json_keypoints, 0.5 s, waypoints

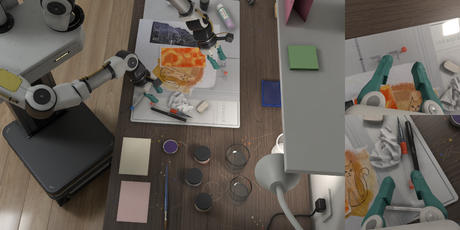R 400 292 73, 46 26 -85, 48 -88 -1, 27. L 453 551 95, 52 15 -84, 30 -95 2, 32. Camera 1089 -236 1522, -36 31 -88, 66 75 0
{"right": {"points": [345.1, 260.7, 174.8, 389.2, 312.7, 73.3, 411.5, 271.4, 72.7]}, "left": {"points": [390.4, 533.2, 196.4, 460.7, 526.0, 96.0, 444.8, 575.6, 94.8]}}

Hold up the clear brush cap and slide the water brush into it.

{"right": {"points": [344.8, 268.1, 168.5, 390.9, 317.5, 66.6, 411.9, 275.5, 66.6]}, "left": {"points": [395.6, 540.6, 187.1, 464.9, 528.7, 86.4, 454.4, 579.6, 86.6]}}
